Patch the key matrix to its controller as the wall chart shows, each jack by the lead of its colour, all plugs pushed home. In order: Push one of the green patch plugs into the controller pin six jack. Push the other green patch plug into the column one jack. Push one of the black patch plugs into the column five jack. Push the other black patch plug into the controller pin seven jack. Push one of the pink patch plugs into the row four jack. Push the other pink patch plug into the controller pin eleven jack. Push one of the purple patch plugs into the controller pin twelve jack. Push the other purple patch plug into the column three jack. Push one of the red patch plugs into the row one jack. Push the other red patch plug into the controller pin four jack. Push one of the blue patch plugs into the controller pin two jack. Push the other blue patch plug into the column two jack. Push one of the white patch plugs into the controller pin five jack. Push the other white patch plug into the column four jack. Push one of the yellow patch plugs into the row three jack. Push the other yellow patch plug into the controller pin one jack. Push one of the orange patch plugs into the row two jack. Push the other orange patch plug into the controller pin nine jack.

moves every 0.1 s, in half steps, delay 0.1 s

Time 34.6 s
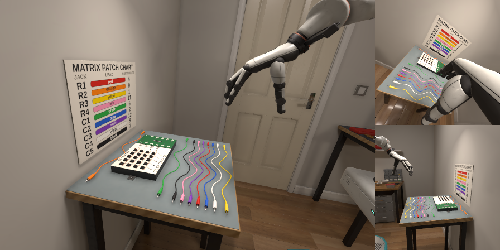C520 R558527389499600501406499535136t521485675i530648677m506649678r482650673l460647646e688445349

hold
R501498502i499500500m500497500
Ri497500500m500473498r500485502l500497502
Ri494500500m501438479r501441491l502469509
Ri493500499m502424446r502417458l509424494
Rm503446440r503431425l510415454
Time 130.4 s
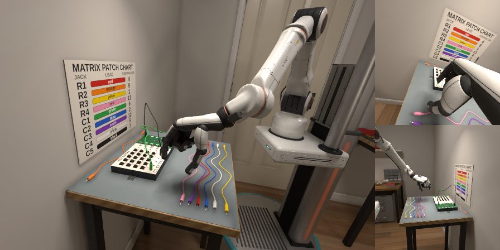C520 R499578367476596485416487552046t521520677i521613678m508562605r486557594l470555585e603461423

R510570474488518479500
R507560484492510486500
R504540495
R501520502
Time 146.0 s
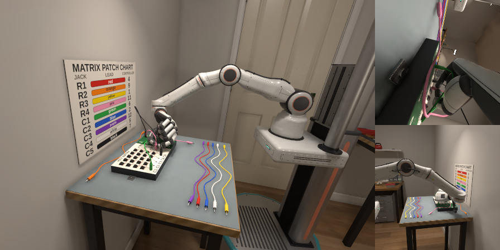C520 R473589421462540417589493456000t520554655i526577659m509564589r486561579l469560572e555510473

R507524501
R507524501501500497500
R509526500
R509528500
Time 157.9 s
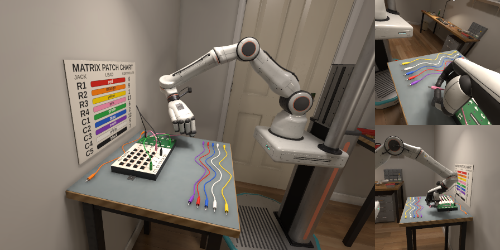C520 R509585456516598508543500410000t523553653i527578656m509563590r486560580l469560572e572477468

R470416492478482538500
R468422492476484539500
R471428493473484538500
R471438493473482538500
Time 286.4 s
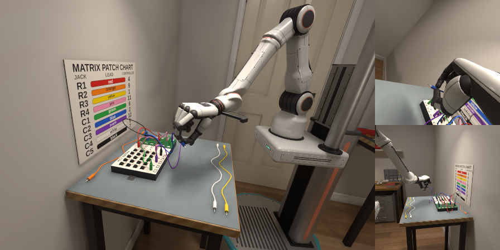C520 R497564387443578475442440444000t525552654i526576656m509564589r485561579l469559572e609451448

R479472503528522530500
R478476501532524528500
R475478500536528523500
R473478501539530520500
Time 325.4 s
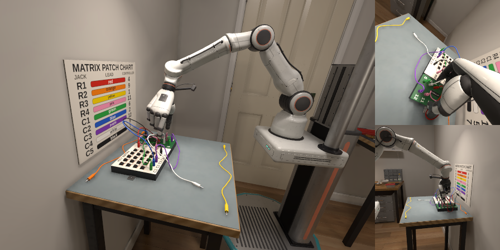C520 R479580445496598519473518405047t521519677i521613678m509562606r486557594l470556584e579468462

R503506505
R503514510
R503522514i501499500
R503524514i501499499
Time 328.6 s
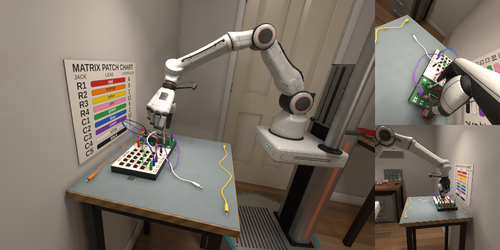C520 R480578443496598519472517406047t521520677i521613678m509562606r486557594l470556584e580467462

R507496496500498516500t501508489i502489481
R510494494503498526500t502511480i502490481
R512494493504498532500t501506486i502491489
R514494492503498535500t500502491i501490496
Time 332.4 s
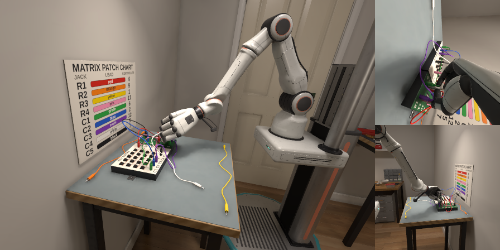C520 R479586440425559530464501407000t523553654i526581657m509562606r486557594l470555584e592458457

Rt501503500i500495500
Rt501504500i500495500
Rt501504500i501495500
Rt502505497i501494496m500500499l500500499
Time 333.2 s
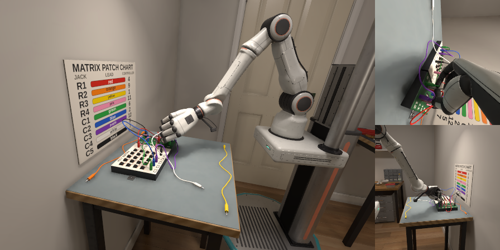C520 R478587439425559529464500407000t523555655i526577658m509561600r486557590l470556580e592458457

R501504502m500500496r500500496
R501508502t506526485m500500496r500501496l500501497
R502514503m500500496r500501496l500501497
R505520504m500500496r500501496l500501497
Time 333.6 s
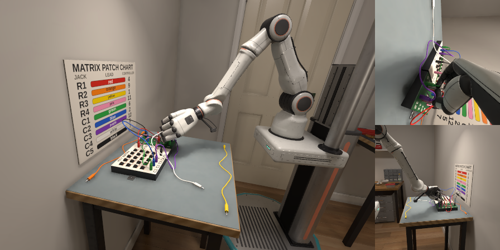C520 R478587440424558529464500407000t522555655i526577658m509562594r486558584l470558576e591459457

R506522503501500497500i506475483m500500496r499501496l500501497
R508526502500500496500
R511528503500500496500m500501497r499502498l500501498
R511530503
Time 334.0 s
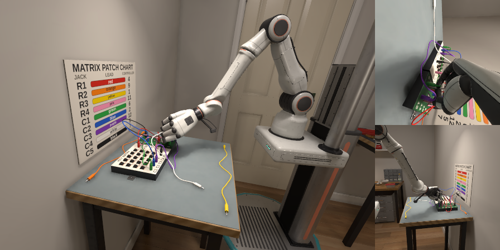C520 R478588440425559529464500407000t521556655i526577658m509562590r486559580l469559573e590459457

Rm500502498r500502499
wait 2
R508522502t507524487i505476484m500500501
R505512502t506512500i502489500m500498504r500499502l501499502
R504494503500500500500t501487515i497513513m500498510r500498506l501498505
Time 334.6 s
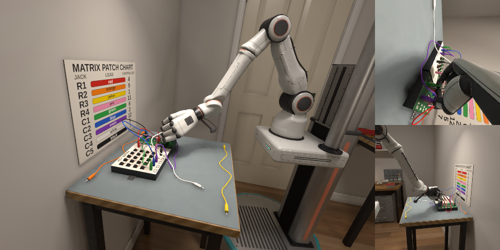C520 R478588440425560529464500407000t521556656i526577659m509563590r486560580l469559573e591459457

R503476501t500467520i495534518m500499509r500498508l501497511
R504464500t499461517i495538515m500500506
R514456497498500497500t500466508m500500503
R529454495496500489500t501473502i500506501m500500507r500500503l500500502
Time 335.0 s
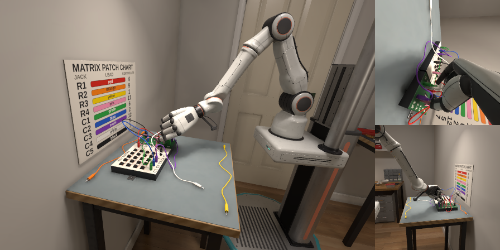C520 R480582438426561528464500407036t525530676i521614678m509562600r486558589l470556583e597456457

R537454493494502485500t497477499
R545452491494502481500t495481498i500499500r500500503l501500501
R541460487493500479500t496497499i500499500r500500503
R533468489493502479500t499509501
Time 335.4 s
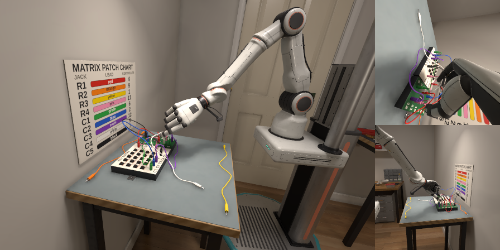C520 R488574436434571524465499406058t521508675i521613678m509562606r486558592l470556584e609450458

R531470490494502481500t500512501r500499502
R529472491494502481500
R528472489494502481500
R526468485492502482500
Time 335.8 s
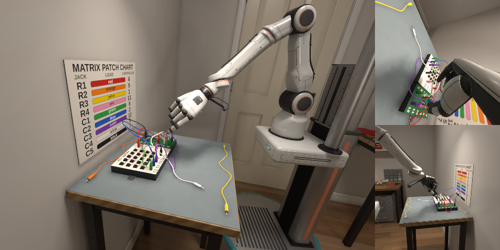C520 R494569433444580522464500407047t521519677i521613678m509562606r486557594l470556585e617447458

R522464483491502480500
R522466483493502479500
R522466481494502481500
R519458473491506480500
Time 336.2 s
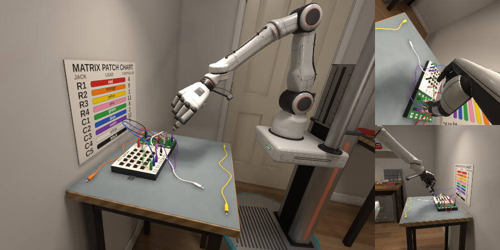C520 R501562428458589517462500407047t522519677i521613678m509562606r486557594l470556585e622446459

R514450464490508478500
R511450455488510475500
R511452450487512473500
R513456442483514470500
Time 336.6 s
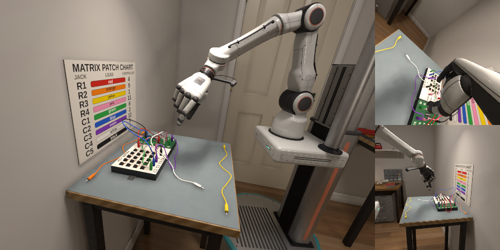C520 R504553420473595513457500410047t522519677i521613678m509562606r486557594l470556585e623446458

R515464432481516467500
R515480425478518464500
R518496421474518462500
R520520420472518463500
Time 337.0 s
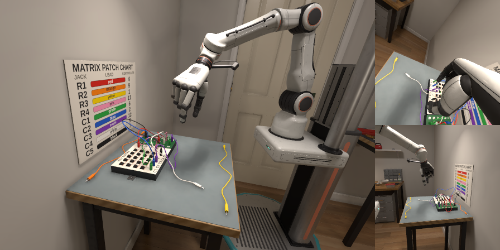C520 R509547404499600501446501416047t522519677i521613678m509562606r486557594l470556585e615448455

R518540421473518465500
R518558426473518467500
R518572433473518472500
R515580446475516475500
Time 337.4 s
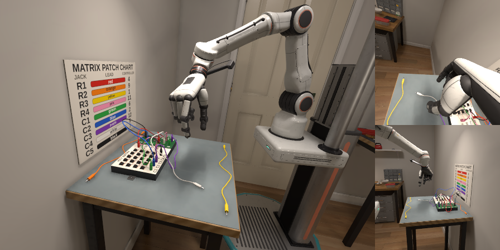C520 R514557386524595481436501423047t522519677i521613678m509562606r486557594l470556585e603453450

R515584453478514480500
R511580466483510486500
R508570482489508492500
R503548494
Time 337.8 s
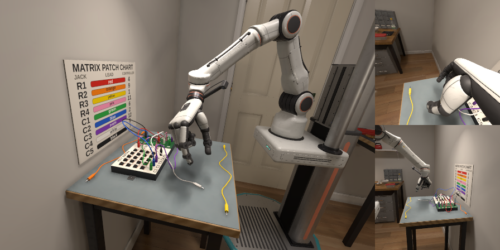C520 R516574375535587467430501428047t522519677i521613678m509562606r486557594l470556585e592459446

R503530501
R502514503
hold
hold
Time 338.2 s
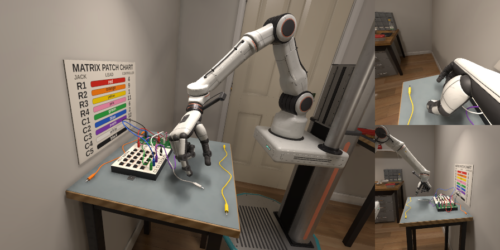C520 R517580374535587465429500429047t522519677i521613678m509562606r486557594l470556585e590461446

R502498503500500500500
hold
hold
R501506502
R504520503500496500500
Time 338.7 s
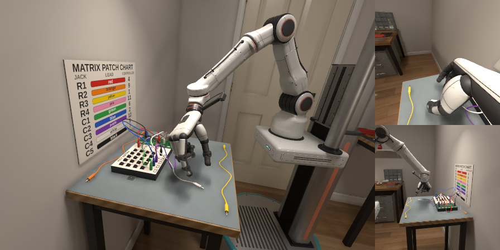C520 R517580375535587465429500429047t522519677i521613678m509562606r486557594l470556585e590461446

R505544504500494500500
R506562506500492500500
R506554506498494501500
R505536504498496501500
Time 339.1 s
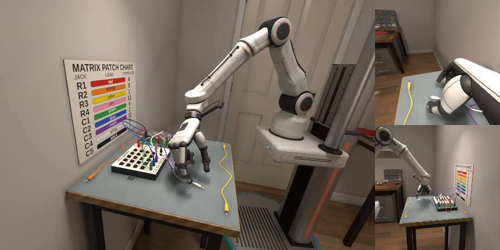C520 R517591375537587467433501426047t521519677i521613678m509562606r486557594l470556585e583467444

R504516503
hold
R501498502
hold
hold
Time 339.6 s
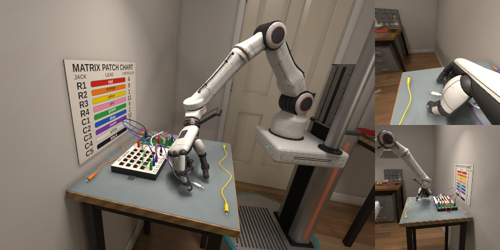C520 R517595376537587467434500425047t522519677i521613678m509562606r486557594l470556585e582468444

hold
R503502501500498500500t500502499i500495491
R503508501500494500500t500506492i501489481
R501514502500492500500t501510482i502489480
R502516503500492500500i502491489
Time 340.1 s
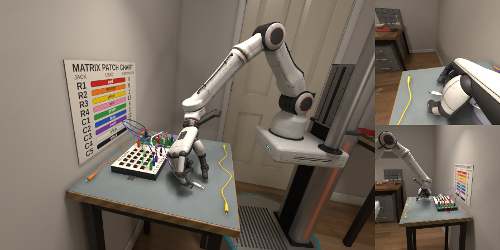C520 R518597376539587468437500423033t522527668i523601660m509562606r486557594l470556585e580470444

R502514503500492500500t500502492i502490497
R504516503500492500500t501505494i501489500
R503516501t502511495i501494499
R501514502498498501500i501495500
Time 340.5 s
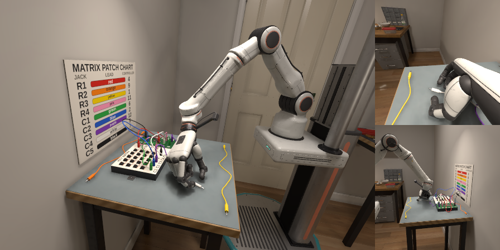C520 R518601376540587471441500419017t524537655i525590656m509562606r486557594l470556585e577473443

R501512502t501507499
R501508502500500500500
R503504501
Rt500502500
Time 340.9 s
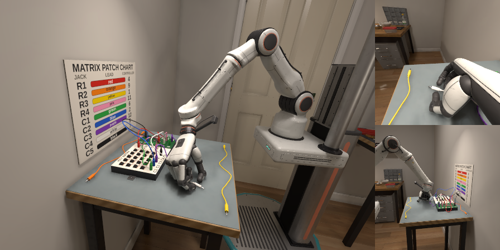C520 R518603376541587471441500419011t524542655i525587657m509562606r486557594l470556585e575475443

Rt500502500
Rt500503500
Rt500503498i500495498m500500499r500500499
Rt501512495i502487494m500500496r500501496l500500497
Rt502520491i504479489m500499495r500500496l500500496
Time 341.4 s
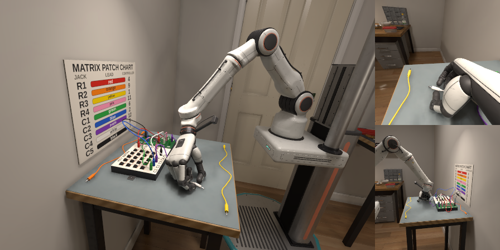C520 R518603376541587471441500419000t525551652i527579653m509562603r486557591l470556583e575475443

Rt502521490i504480489m500500495r500500496l501500496
Rt502517493i503484492m500500495r500500496l501501496
Rt501512495i501487494m500500495r500500496
Rt501508497i502490496m500500496r500501496l501501497
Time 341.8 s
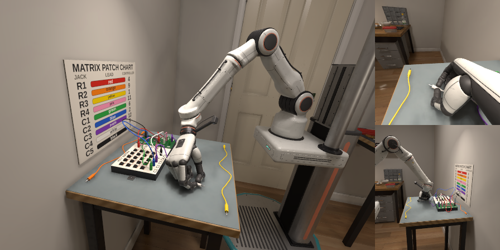C520 R518603376540587471441500419000t525553652i526578655m509562596r486557587l470557578e575475443

Rt500505498i501493497m500500496r500501496l500501497
Rm500500496r499501496l500501497
R501494502i501494496m500500496r499501496l500501497
R501490502t501509497i502490496m500501496r499501497l500501497
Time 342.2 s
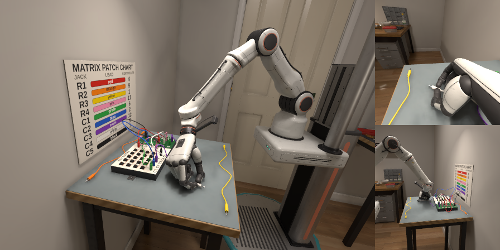C520 R518603376540587471441500419000t525552653i526577655m509562592r486558582l470558575e575474443

R501478502
R503468501i502490495m500502498r500502498l500501498
R503466501
R504472503
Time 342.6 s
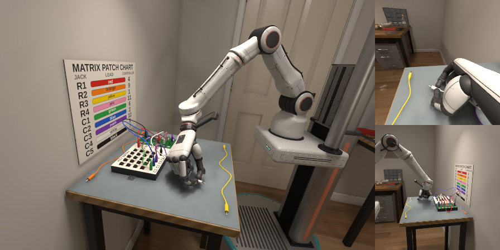C520 R518597376540587471441500419000t525552654i527577656m509564589r486560580l469559572e578471443

R502484503
hold
hold
hold
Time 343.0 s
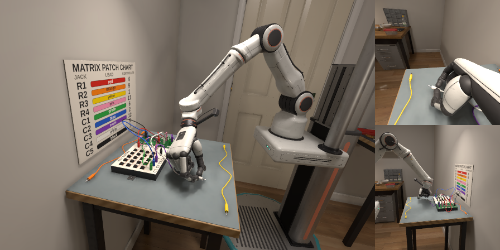C520 R518596376540587471441500419000t525552654i527577656m509564589r486560579l469559572e579471444

R500490504495502503500
R498480508490506508500
R492468514483510514500t501511495i502489493r499501500
R488458520474514519500t501510496i502490494
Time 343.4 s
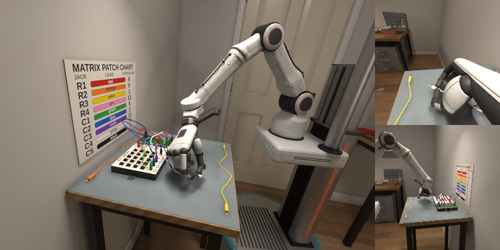C520 R516592377534586463438491422000t525552654i526577656m509564589r486560579l469560572e581468446

R486450524470520528500t501512495i502488493
R482446526471524534500t502514493i503486491
R483446528477526540500t502517491i504483489
R484450525483528544500t502519490i504481488
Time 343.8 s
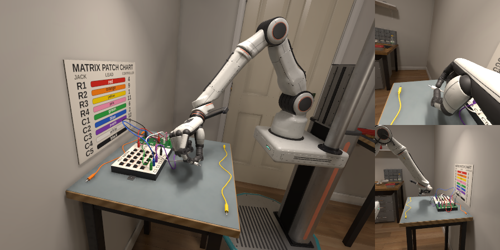C520 R510579382498581441433455441000t525553654i526577656m509564589r485561580l469560572e588461452

R485454522492530543500t503521489i505479486
R484458520499530544500t503522488i505478485
R485460518507528544500
R486464517512528542500
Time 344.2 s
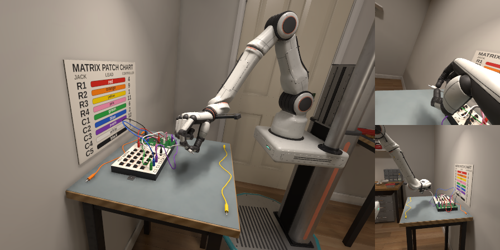C520 R505570386464575445439436453000t525553654i526577656m509564589r485561580l469560572e597456451

R487470514516528537500
R487472514519526533500
R488474511520524532500
R488478511523524529500
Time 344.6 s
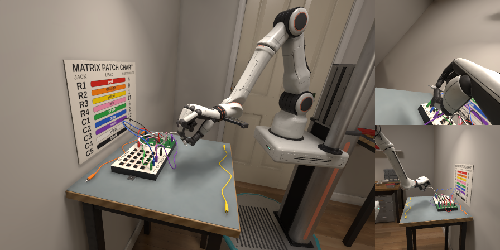C520 R500564390436568465447428455000t525553654i526577656m509564589r485561580l469560572e603454448

R487480510526526527500
R487480510527526524500
R488480507529526523500
R486482508531528522500
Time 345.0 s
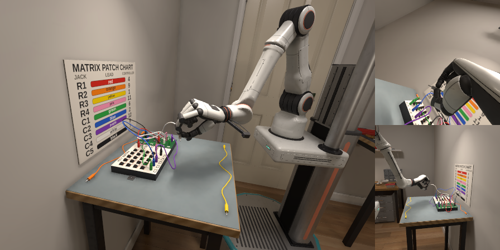C520 R496559394420559493451428451000t525553654i526577656m509564589r485561580l469560572e606453443

R483484510534532520500
R481484511537536516500
R480484509539540513500
R479486507539544508500
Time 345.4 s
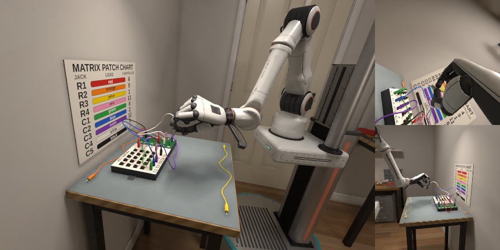C520 R491555399418545534444438446000t525553654i526576656m509564589r485561580l469560572e605456434

R477490508538546502500
R475492509537548496500
R474492510531548490500
R473492508524550486500
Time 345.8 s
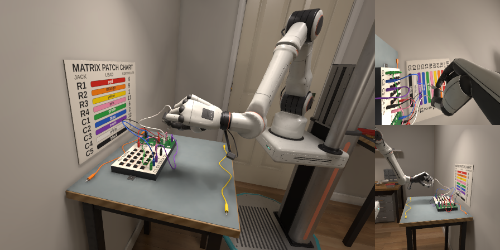C520 R486553403440536571422454457000t525553654i526576656m509564589r485561580l469559572e601462423

R473494508517548481500
R473496508510544476500
R475496512503540473500
R476500514499538469500
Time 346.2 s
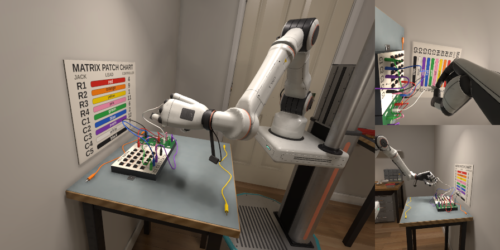C520 R482553406474539588405474484000t525553654i526576656m509564589r485561580l469559572e594472416

R477504513493532467500
R477510513491528471500
R484520511490520478500
R490534510491514484500
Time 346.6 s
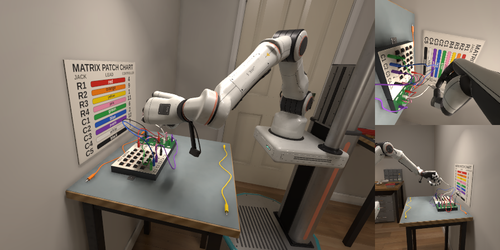C520 R479557409499547588400493503000t525553654i526577656m509564589r485561580l469560572e585481414

R497544506
R499552503499502498500t502519490i504480486r500501499
R503556501t502516492i504483488m500501499
R504556503t501511495i503487491m500501498r500502498l500501499
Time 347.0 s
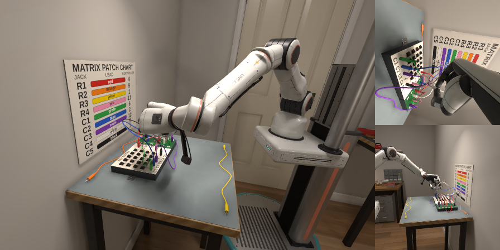C520 R479568409505548588400497507000t525553654i527577656m509564589r486561579l469560572e581488412

R502556503t501508496i502489493r500501498
R502556503t501511496i501489495m500499500r500500499
R501550502t501511495l501499501
R503540501
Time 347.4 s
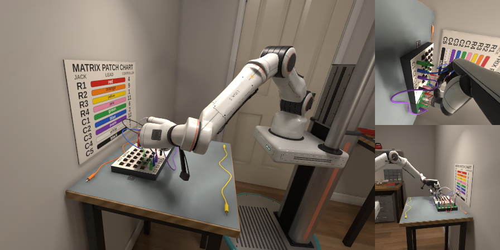C520 R479581409504548588400497507000t525552654i528576657m509564587r486562578l468560571e578494410

R503530501t501512495i501489494m500500501r500500501
R504518503
R504508503
Ri501488493
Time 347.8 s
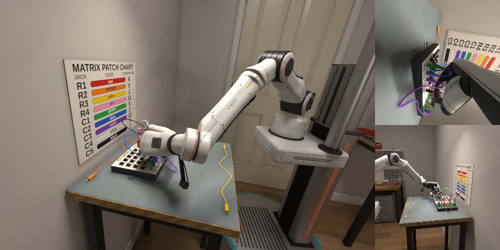C520 R479586409504548588400497507000t524553655i527576657m509564588r486561579l469560572e577496409

hold
hold
hold
hold
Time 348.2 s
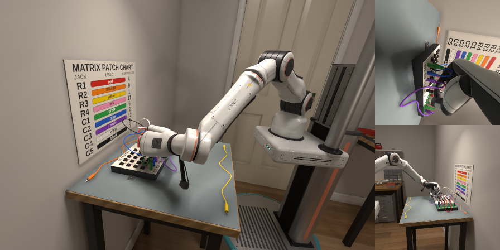C520 R479586409504548588400497506000t524552655i526576657m509564588r486561579l469560572e577496409

hold
hold
hold
hold
R501498502
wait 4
R499498507
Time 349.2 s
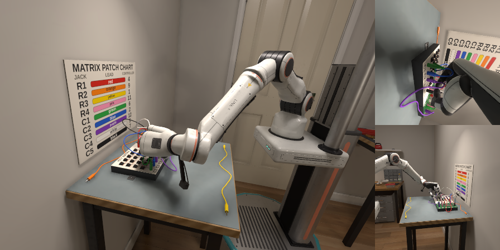C520 R479586409504548588400497506000t524552655i526576657m509564588r486561579l469560572e577496409

R498502513
R498504513
R500506509
R504506503499500498500
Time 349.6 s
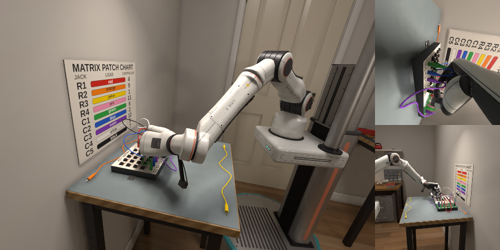C520 R478587411504548588400497506000t524553655i526576657m509564588r486561579l469560572e577496410

R506506499t502514493i503487492
R508506493t502516492i503485491
R509506491t503518490i504482489
R508504489t503521489i502480487
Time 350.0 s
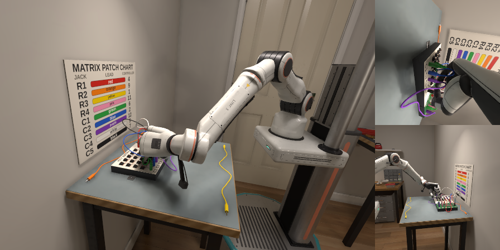C520 R479587410505549587400497507000t523553655i529577657m509564588r486561579l469560572e577497409

R508502489501500502500t504523487i502478485
R502500492t505525486i505475484
R500500496499500503500i505475483
R499504498
